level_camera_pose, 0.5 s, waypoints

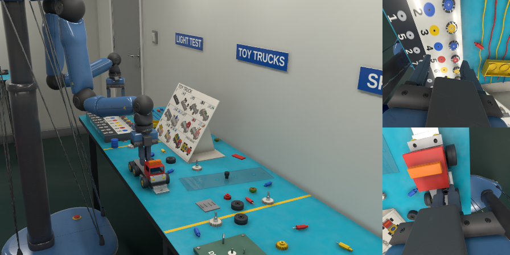R -171 586 1378, 0 100 0, -91 0 -42, 11. L -409 524 2095, 0 100 0, 100 0 9, 65. Base. Camera 668, 0 31 95, 100 -1 0
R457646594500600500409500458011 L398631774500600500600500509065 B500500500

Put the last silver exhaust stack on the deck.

R457643594500600501409500458026 L398628774503600501600497509065
